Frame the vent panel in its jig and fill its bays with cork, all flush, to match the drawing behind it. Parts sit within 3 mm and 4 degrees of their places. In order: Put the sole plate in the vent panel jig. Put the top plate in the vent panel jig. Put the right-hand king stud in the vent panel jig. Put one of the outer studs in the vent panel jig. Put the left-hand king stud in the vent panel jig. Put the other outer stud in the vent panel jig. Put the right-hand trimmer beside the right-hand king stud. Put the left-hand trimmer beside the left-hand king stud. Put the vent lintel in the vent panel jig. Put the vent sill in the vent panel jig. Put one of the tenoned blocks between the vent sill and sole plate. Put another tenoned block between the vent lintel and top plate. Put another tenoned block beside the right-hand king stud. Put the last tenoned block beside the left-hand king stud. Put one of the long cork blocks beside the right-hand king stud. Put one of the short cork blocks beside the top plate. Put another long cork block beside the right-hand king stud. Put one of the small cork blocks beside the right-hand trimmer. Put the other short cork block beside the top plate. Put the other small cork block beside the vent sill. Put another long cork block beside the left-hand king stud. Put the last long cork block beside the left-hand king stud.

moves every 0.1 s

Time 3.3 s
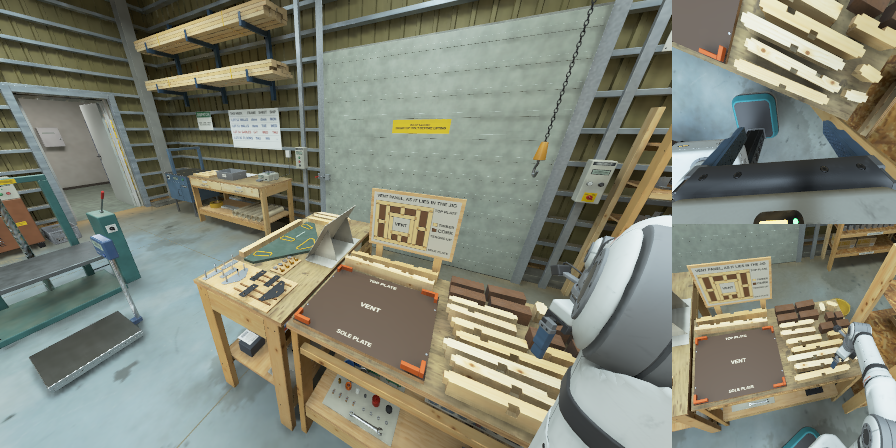C523 R620609333500600500600500500110e552525273 E501523

B552493409
B556492404
B556491404
B555490404
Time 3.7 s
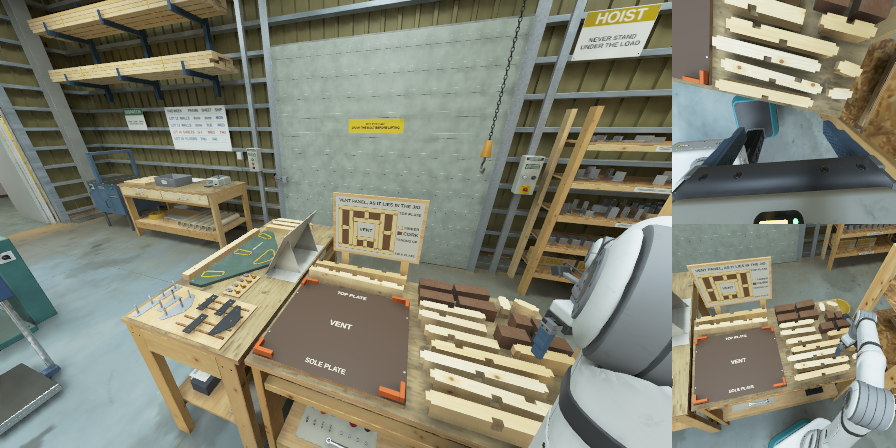C523 R620609333500600500600500500110e552525273 E501523

B555488410
B551487422
B543490434
B538487452
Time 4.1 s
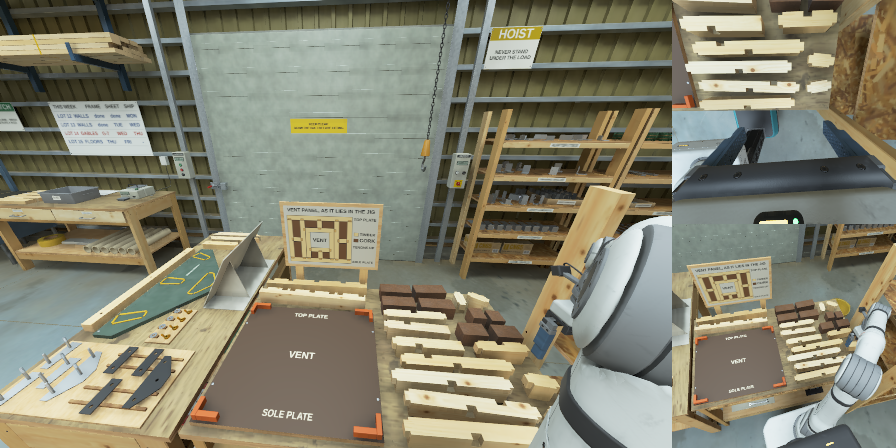C523 R620609333501600501600499500110e553525274 E501523

B532484474
R503503505 B523485481
B514485490
R497497497
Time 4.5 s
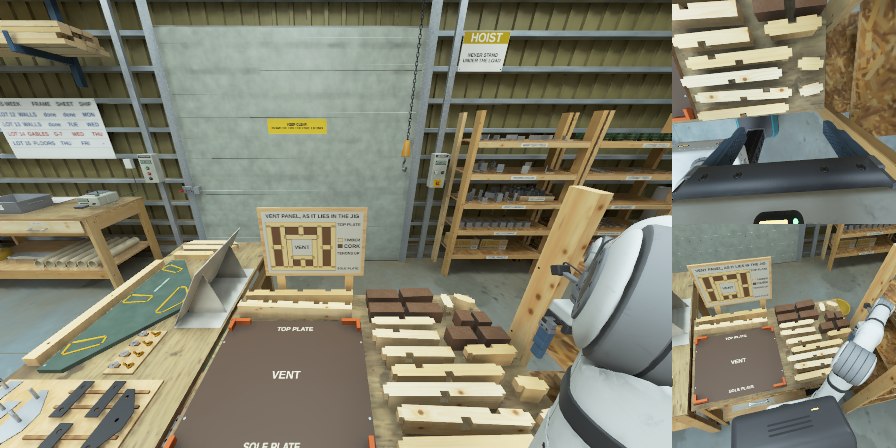C523 R620609334500600500600500500110e553525275 E501523

hold
hold
hold
hold
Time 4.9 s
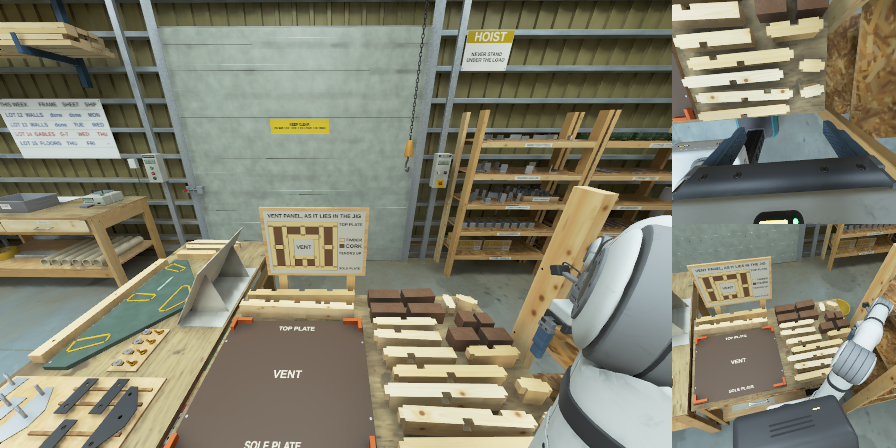C523 R620609334500600500600500500110e553525275 E501523

hold
hold
B500500500 E500502
E498519
E495549
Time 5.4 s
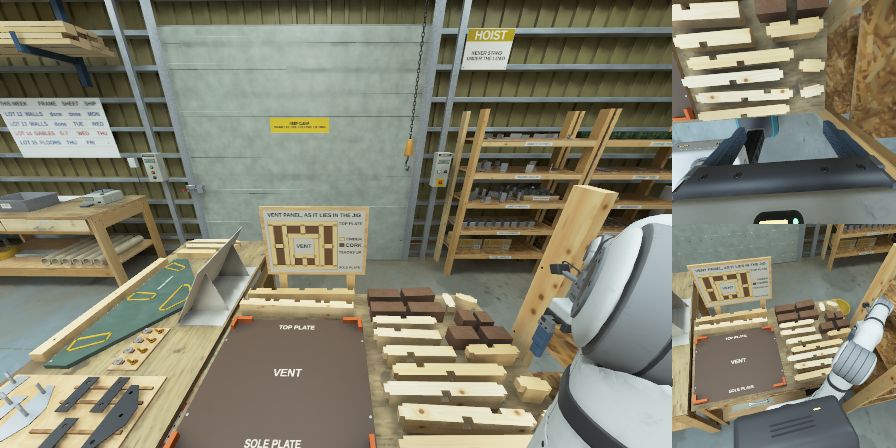C523 R620609334500600500600500500110e552525275 E501524

E492580
E491599
E491596
E493571
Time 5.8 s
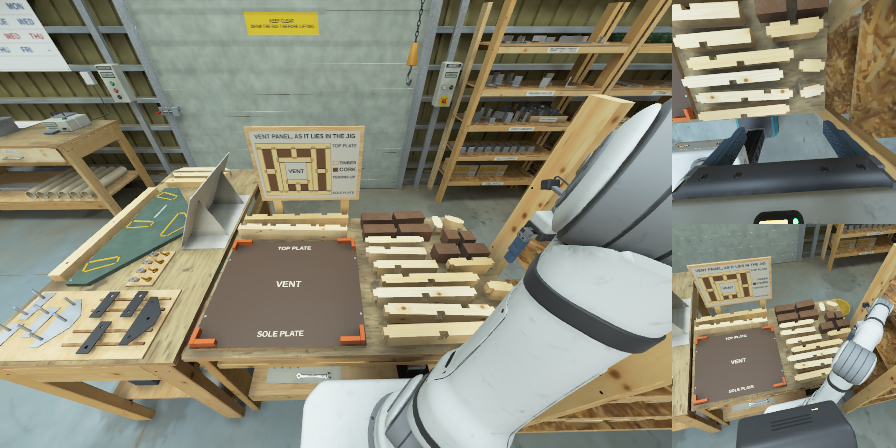C541 R616603340500600500600500503110e551518279 E499541

hold
hold
hold
hold
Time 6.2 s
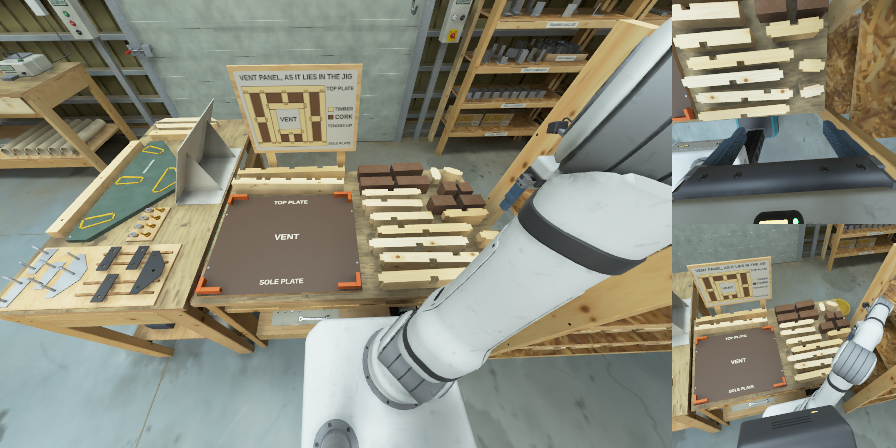C552 R614599345500600500600500505110e550515283 E498552

hold
hold
R493502504500498500460
R485504509500496500460
R474508516500493500460
